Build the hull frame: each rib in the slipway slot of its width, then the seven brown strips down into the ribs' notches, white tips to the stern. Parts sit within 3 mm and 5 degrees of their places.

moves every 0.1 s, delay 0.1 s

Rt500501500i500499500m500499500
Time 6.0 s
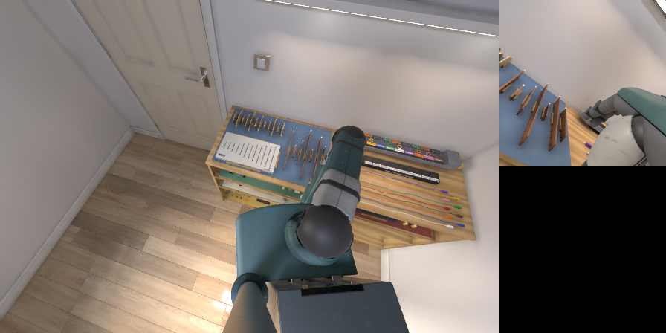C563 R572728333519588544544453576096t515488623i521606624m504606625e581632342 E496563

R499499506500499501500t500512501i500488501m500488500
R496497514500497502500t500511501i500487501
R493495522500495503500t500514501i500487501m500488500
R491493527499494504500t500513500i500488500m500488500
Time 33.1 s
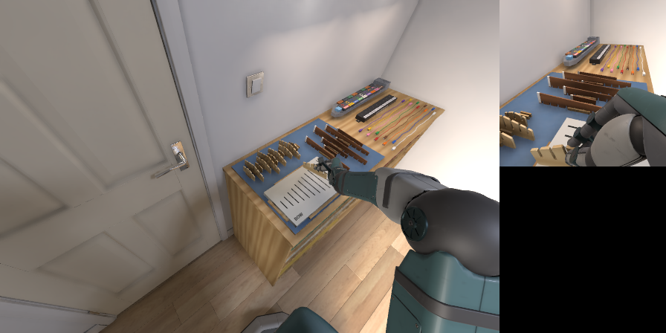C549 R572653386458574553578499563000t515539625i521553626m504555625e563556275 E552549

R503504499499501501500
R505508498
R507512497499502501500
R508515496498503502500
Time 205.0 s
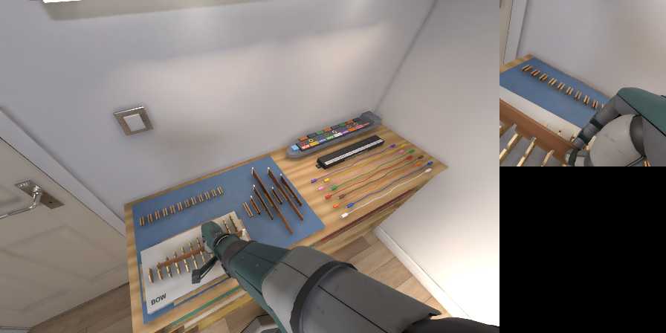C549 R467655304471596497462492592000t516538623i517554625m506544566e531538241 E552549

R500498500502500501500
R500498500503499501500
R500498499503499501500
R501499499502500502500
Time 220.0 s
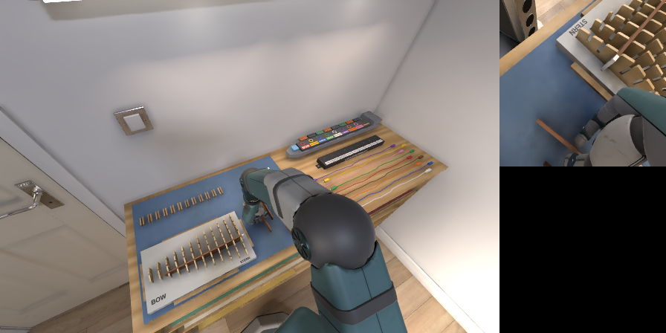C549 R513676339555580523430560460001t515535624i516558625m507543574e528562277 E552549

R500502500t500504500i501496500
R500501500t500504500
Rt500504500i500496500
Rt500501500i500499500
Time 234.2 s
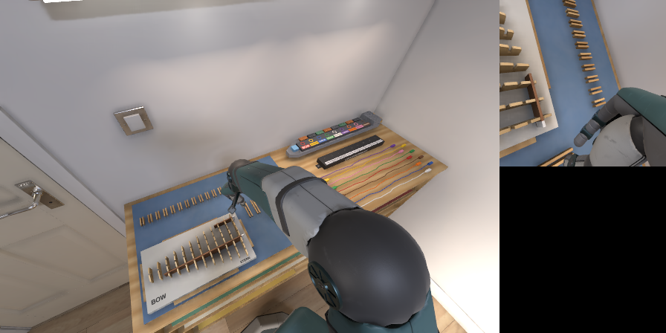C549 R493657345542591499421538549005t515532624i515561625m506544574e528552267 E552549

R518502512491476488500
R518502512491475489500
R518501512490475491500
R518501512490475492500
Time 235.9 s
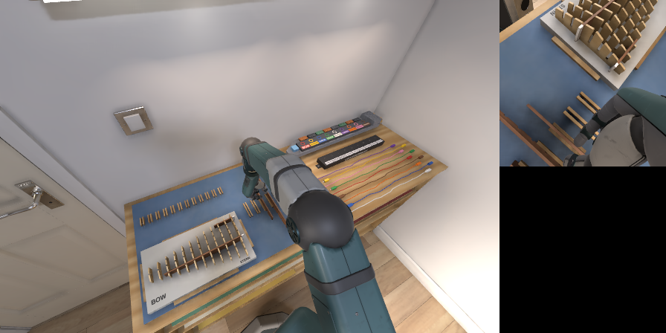C549 R513664359556580521431559458005t515532624i515561625m506544574e529572285 E552549

R501516499
R501519499
R500518499
R500515500
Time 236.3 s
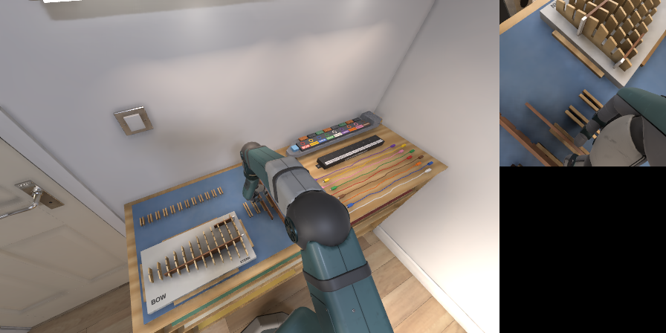C549 R513670359556580521431559459005t515532624i515561625m506544574e528575287 E552549

R500511500
R501507500t500504500i500496500
R501504500
Rt500504500i500496500
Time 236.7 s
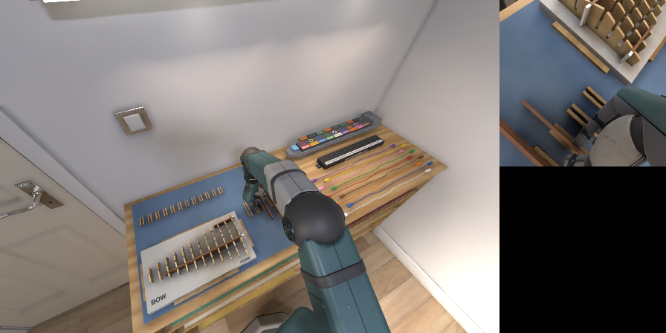C549 R513675359556580521431559459004t515533624i516560625m506544574e528577288 E552549

R500502500t500502500i500502500
Rt500503499i500498499m500500499
Rm500500497
Ri500498500
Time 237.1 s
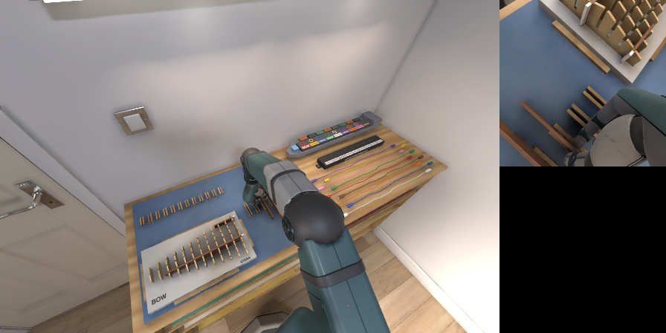C549 R513676359556580521431559459000t515536624i516557625m506544574e528577288 E552549

Rm500500497
R501501500m500500497
hold
hold
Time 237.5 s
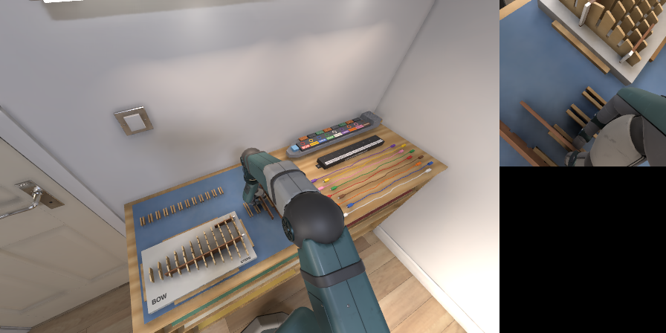C549 R513676359556580521431559459000t515536624i516556625m506544569e528577288 E552549

hold
R501499500
R500497500
R500496500
R499496499
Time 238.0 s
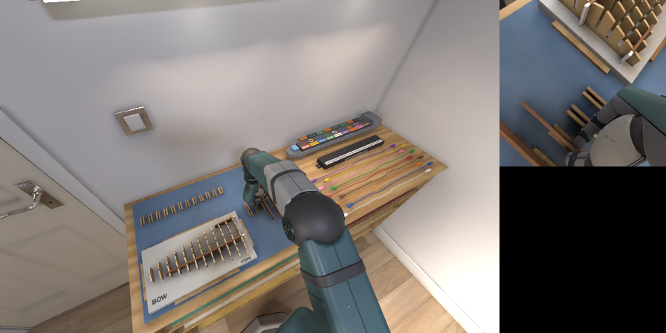C549 R513675359556580521431559458000t515536624i516557625m506544569e528577288 E552549

R499497499
R498497498
R497498498
R497498498
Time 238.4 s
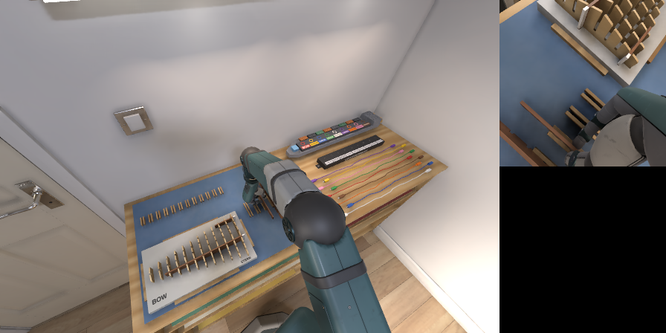C549 R513674358556580521431559459000t515536624i516557625m506544569e528576287 E552549

R498499499
R498499499
R498498499t501502500
R498496499
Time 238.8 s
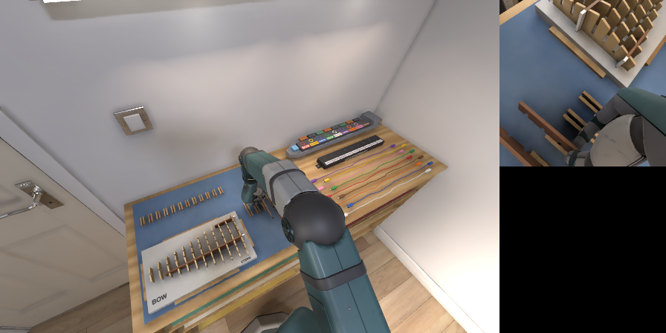C549 R511674358556580521431559459000t515537624i516556625m506544569e527576287 E552549

R499492499i500498500
R500487499t500501500
R501477500
R500467500500501500500t500502499i501497499
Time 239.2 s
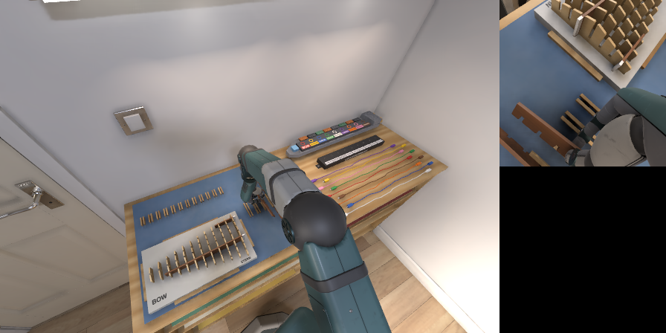C549 R511671357556580521431559458000t516538624i516555625m506544569e527574286 E552549

R496459497501505500500t500503499
R490457492503510500500i500498499
R484470488506517501500
R480486485508523502500
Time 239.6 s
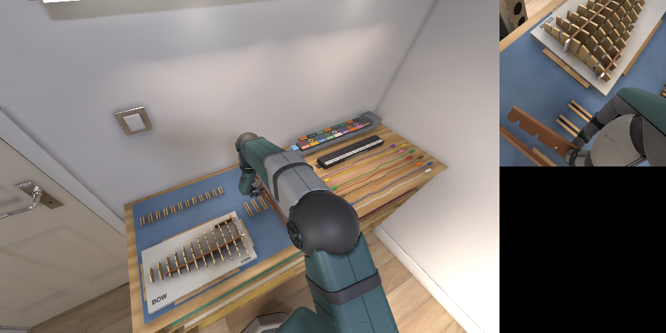C549 R508653355558580518427560467000t515538624i516555625m506544569e528565279 E552549

R478497484509526503500
R478499483509527505500
R479500483509527506500
R479500483510527508500
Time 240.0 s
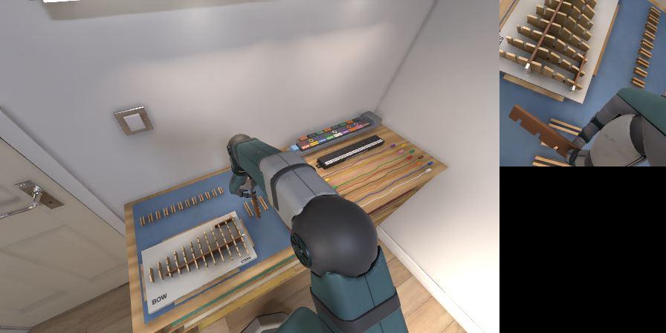C549 R500652348558582506418557504000t515539624i516555625m506544569e527557272 E552549

R479499483510527510500
R480498482510527512500
R480498482510526514500
R479499482509526515500
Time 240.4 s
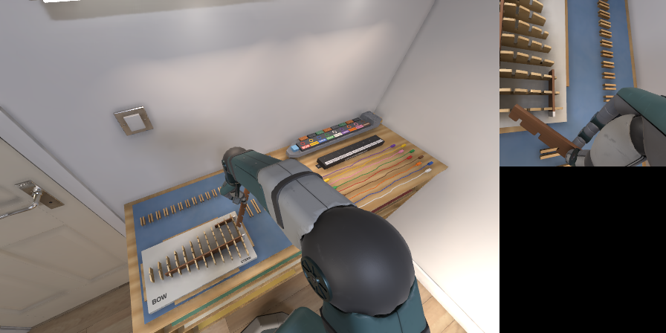C549 R491652341545589498420542542000t515539624i516555625m506544569e528549263 E552549

R479499482508525517500
R480499481507525518500
R481499481506524519500
R481499481504522520500
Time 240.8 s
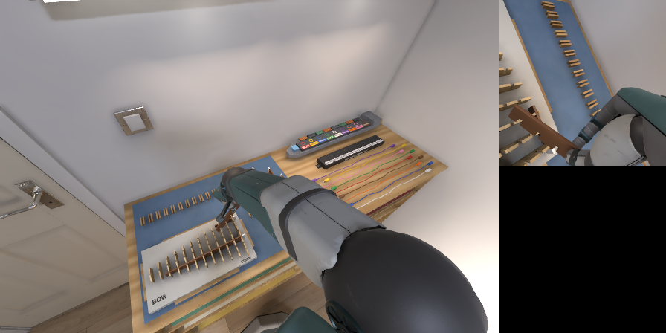C549 R483652334524597496431520569000t515539624i516555625m506544569e530545256 E552549

R481501483503520519500
R483503484501517518500
R487509487500513514500
R491514491500509510500
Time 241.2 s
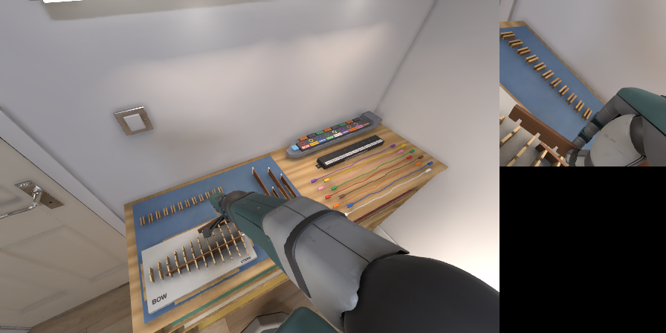C549 R475652327496600497451501587000t515539624i516555625m506544569e531541250 E552549

R494514495
R497511498500501502500
hold
R501502500
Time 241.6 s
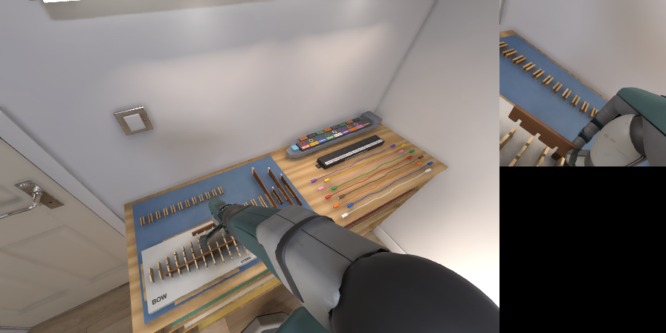C549 R472657325487599497458497591000t515539624i516555625m506544569e529543252 E552549

hold
hold
R500501500
R501502500499501500500
R502502500
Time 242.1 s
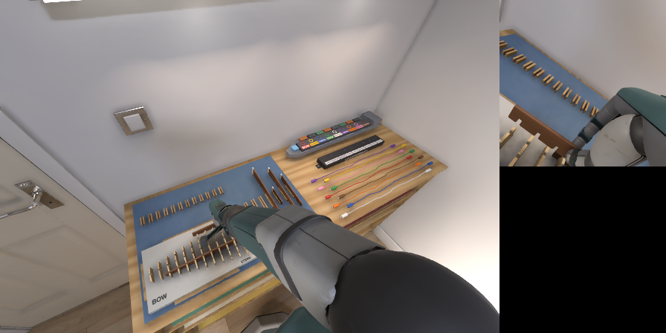C549 R472658325487599497458497591000t515539624i516555625m506544569e528543252 E552549

R502503501499502501500
R501504500
R501504500
R500505500
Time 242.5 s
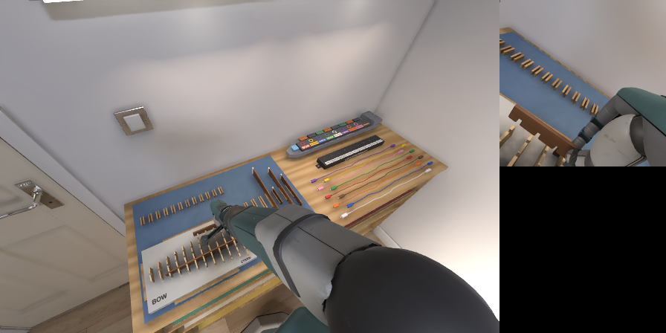C549 R473660325486599496460498592000t515539624i516555625m506544569e528543253 E552549

R500506500
R500506500
R500505500
R500503500
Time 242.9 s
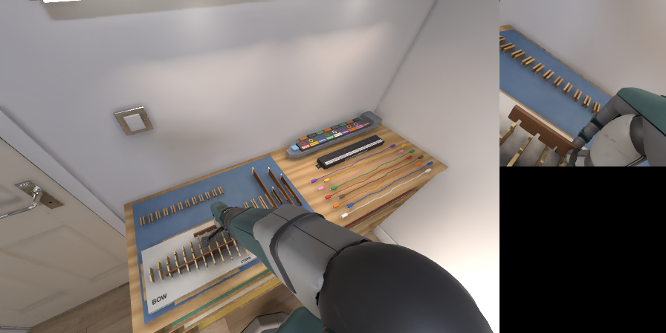C549 R473662325486599496460498592000t515539624i516555625m506544569e527544254 E552549

hold
hold
hold
R499503499t501504499i501495499m500500499
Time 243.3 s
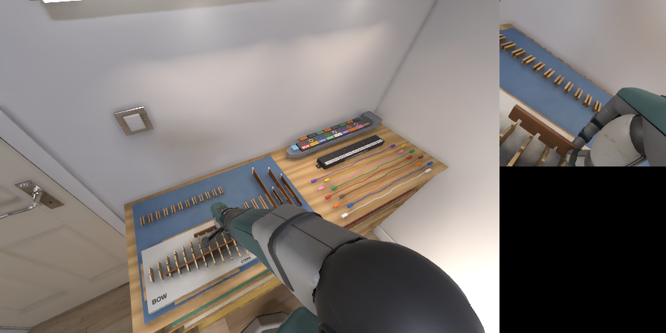C549 R472662325486599496460498592000t515539624i516555625m506544569e527545255 E552549

R497506498m500500497
R497507498t500505499
R497507499500500501500m500500497
R499507499
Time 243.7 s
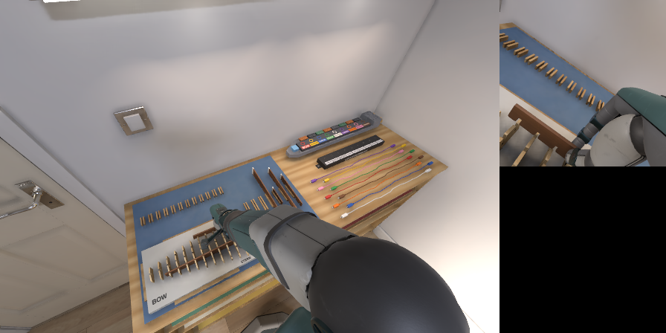C549 R471665325485599496460498592000t515539624i517554625m506544566e525546256 E552549

R499507499i501494498
R499507499
R499507499
R500506500
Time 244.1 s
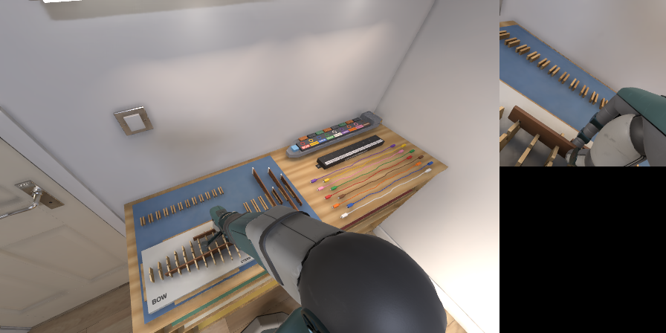C549 R471668324485599496460497592000t515539624i517554625m507544565e524547257 E552549

R500506500
R500505500
R500505500
hold
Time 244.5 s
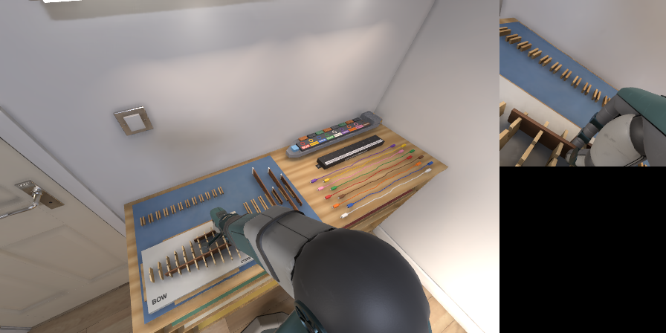C549 R471670324485599496460497592000t515539624i517554625m507544565e523548259 E552549

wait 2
Rt501506498m500501499
Rt501504499i500496499m500500499
Rt500501500i500499500m500499500
R500499500t500499500i500501500m500499501
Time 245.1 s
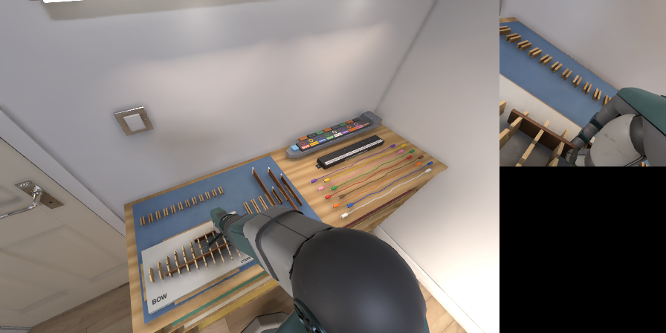C549 R471670325485599496460497592000t516539624i516554625m507544565e523549259 E552549

Rt500497500i500503500
R500498500t500496500i500504500
R500495500
R500490500i500504500m500500502
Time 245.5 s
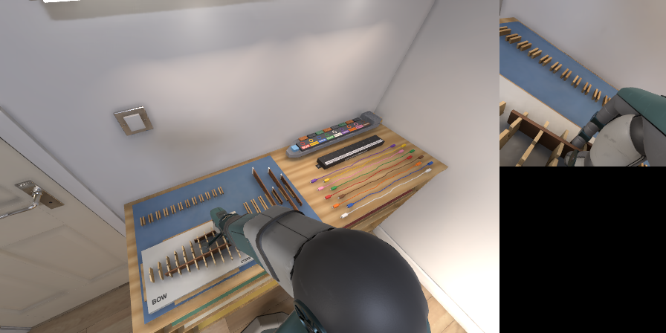C549 R471670324485599496460497592001t515535624i517558625m507544565e524548258 E552549

R500481500t500498500i499503500m500501504
R501473500500499499500m500500504
R507471506500495494500m500501504
R513475512500491489500m500500502
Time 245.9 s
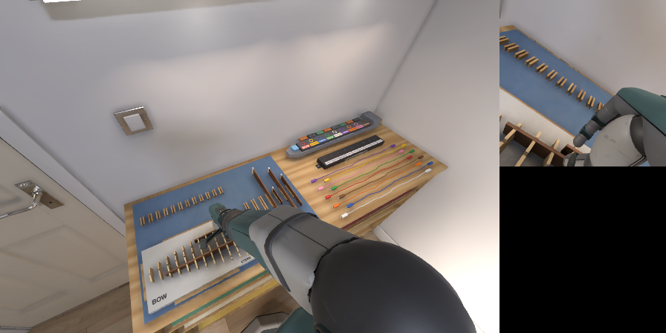C549 R472660325488599496458498591004t515533624i516560625m507544570e527544254 E552549

R518485518500486484500m500500502
R521494521499482481500m500500502
R523500523497479480500
R523501524495478480500m500500502
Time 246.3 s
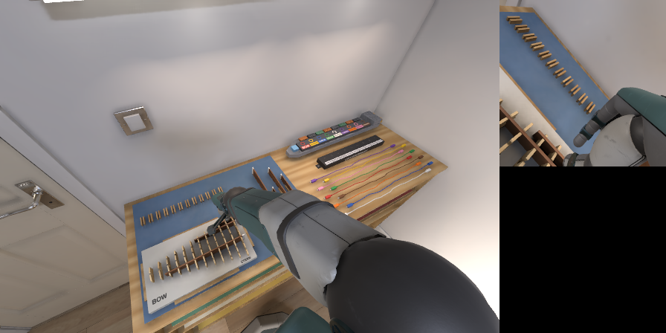C549 R481656333514599495439513578004t515533624i516561625m507544572e529545257 E552549

R524501523494477481500
R524501522493476483500
R525501522492475484500m500500501
R525501523492474485500
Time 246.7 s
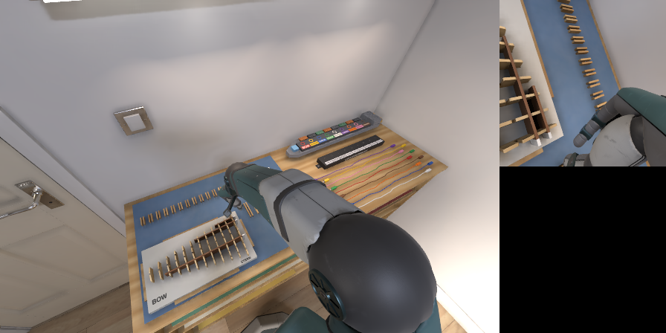C549 R491656343541591496423537552004t515533624i516561625m507544574e528551266 E552549

R525501523491474487500
R525502522491474489500
R526502521491474491500
R527501521491474492500
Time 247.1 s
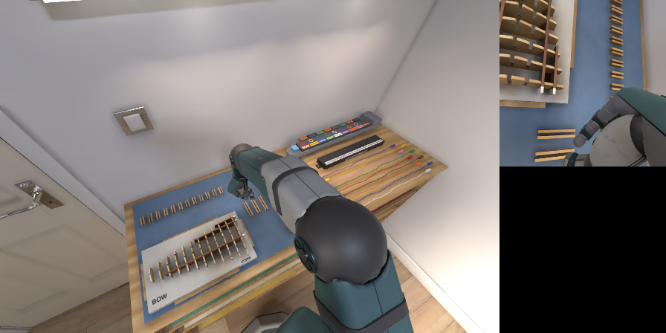C549 R502657352556583503418555516004t515533624i516561625m507544574e528560275 E552549

R526500521491474494500
R526501521491474495500
R525503520492475497500
R524505519493478498500
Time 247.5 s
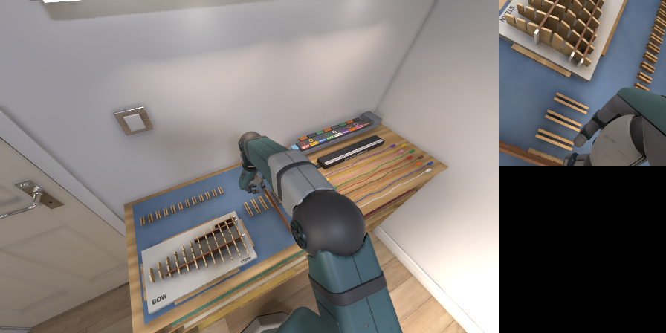C549 R513657361559580514423560479004t515533624i516561625m507544574e530569284 E552549

R520509516495482499500
R515514512496486500500
R509515507498491500500
R504513502
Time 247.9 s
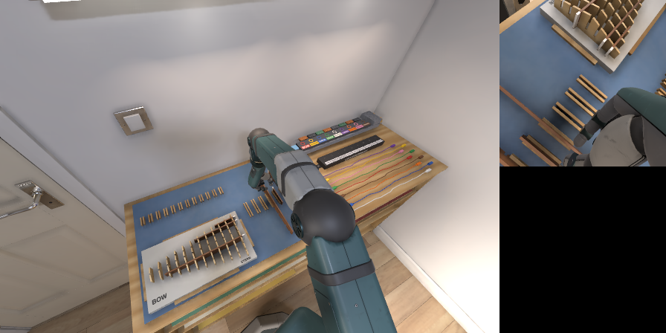C549 R519661367556580521430559461004t515533624i516561625m507544574e532576288 E552549

R500507500
hold
hold
hold
R499506500
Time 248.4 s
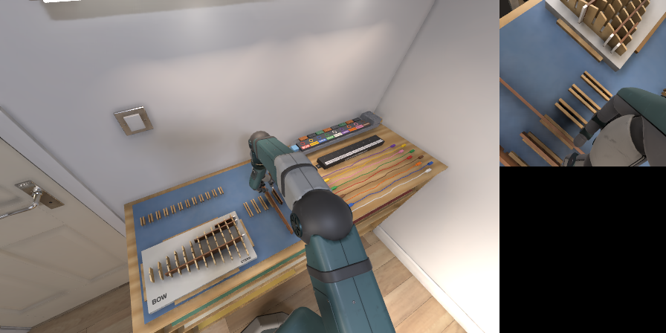C549 R519664367555580522430559460004t515533624i516561625m507544574e532578289 E552549

R499513501
R499519501
R499519501
R500516500
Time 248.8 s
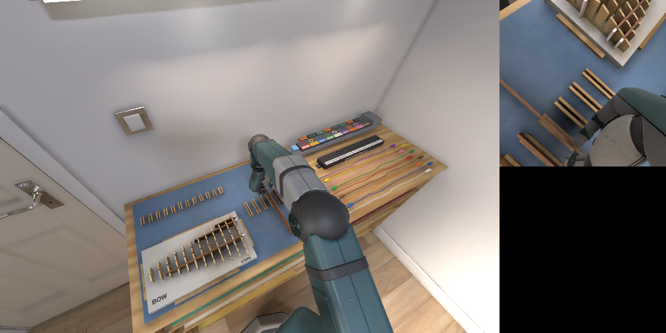C549 R519670367555580522430559460004t515533624i516561625m507544574e531581291 E552549

R500510500t500504500i501495500
R500505500
Rt500504500i501495500
R500502500t500501500i500498500
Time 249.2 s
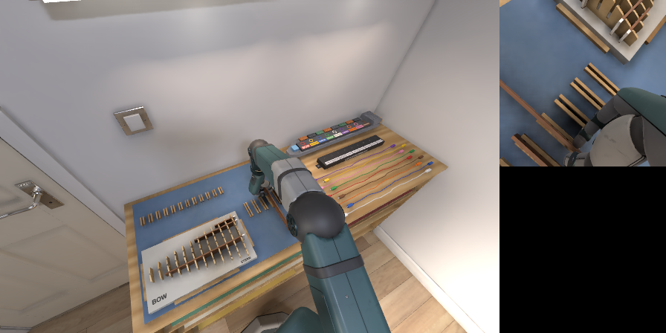C549 R518674368555580522430559460001t515535624i516557626m507544574e531582292 E552549

R501502500t500504498i500495498m500499499
Rt501506498i501494498m500500497
hold
Ri501495498m500500497
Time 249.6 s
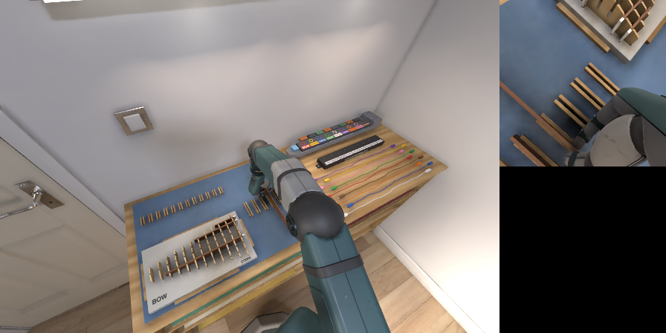C549 R518674368555580522430559460000t515536624i516556625m507544572e531583292 E552549

Rt500506498m500500497
Rm500500497
R501498500
R501496500m500500497
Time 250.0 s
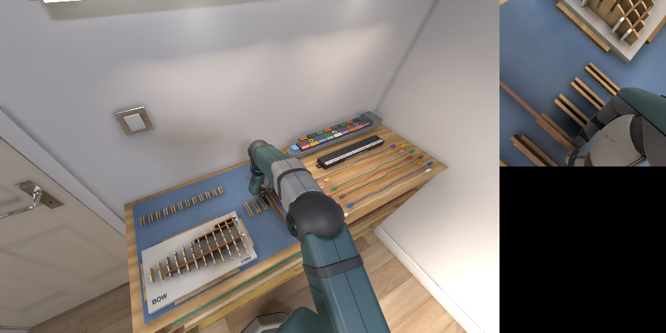C549 R519674368555580522430559460000t515537624i516557625m507544569e531583292 E552549

R500496500
R499496499
R498497499t501504499m500500498
R497497498
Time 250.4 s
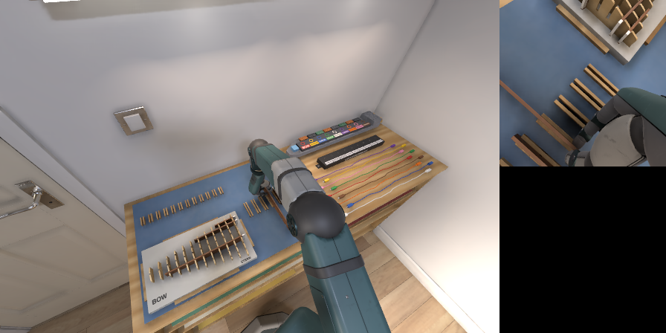C549 R518673367555580522430559460000t515537623i516557625m507544566e531582291 E552549

R496498498
R496498498
R497498498t500503499i501494498
R498498498
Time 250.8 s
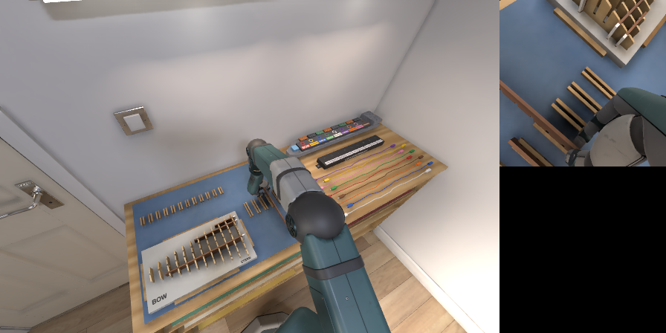C549 R517672367555580522430559460000t516538623i516556625m507544565e530581291 E552549

R498498498
R498497499
R498493499i500497499
R499487500
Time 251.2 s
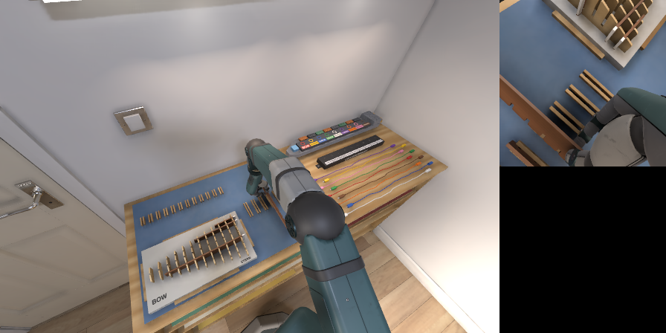C549 R516671366555580522430559460000t516538623i517554624m507544565e530580290 E552549

R500478500
R500468500
R500456499
R497450496500503500500
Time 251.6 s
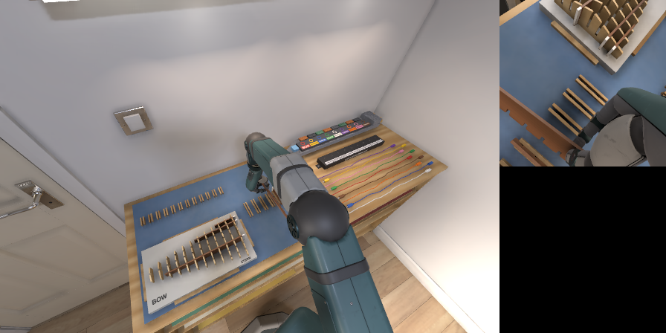C549 R516661366555580522430559460000t516538623i516554624m507544565e531575288 E552549

R488457487502510500500
R479469479504518500500
R473484473506523501500
R473494471507525502500
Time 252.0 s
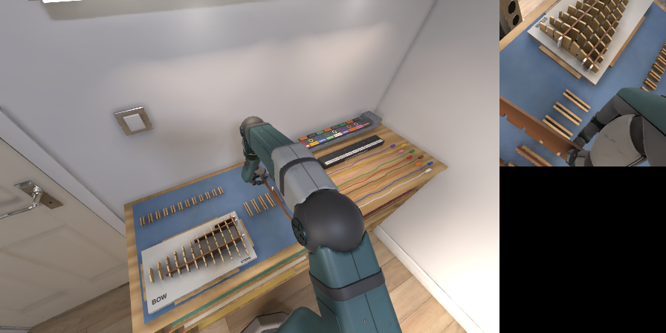C549 R510645360558580515424560475000t516538623i516554624m507544565e529564280 E552549

R473499471508525504500
R472500471508526505500
R473499471509526507500
R473499471509527509500
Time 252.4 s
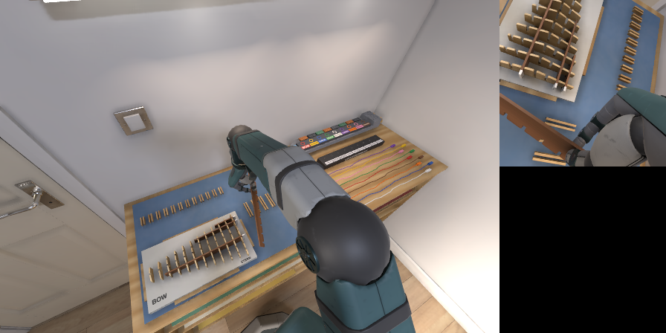C549 R499644347557582503418556511000t516538623i516554624m507544565e528554269 E552549

R473499470509527511500
R473499470509527513500
R474498470508526515500
R474498469508525517500
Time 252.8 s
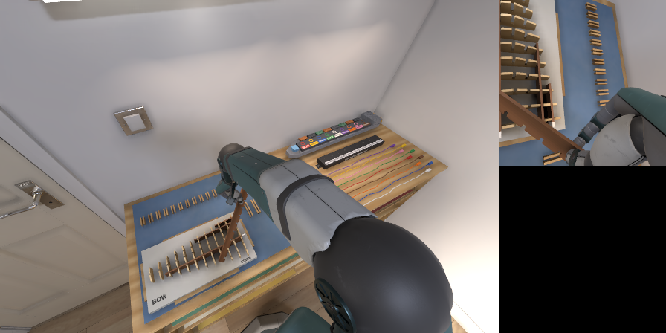C549 R489644337544589496420542544000t516538623i516554624m507544565e529547259 E552549

R474499469507525518500
R474499469505524520500
R474499469503522521500
R474500469502520522500
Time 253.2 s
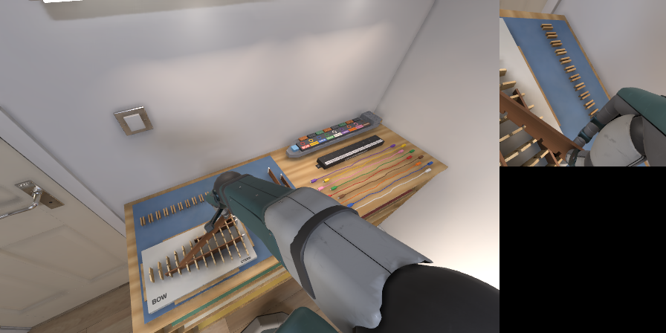C549 R478644324518598493434517573000t516538623i516554624m507544565e532540247 E552549

R476501470500518521500
R478504473499516519500
R483510479498511515500
R488515486498507510500
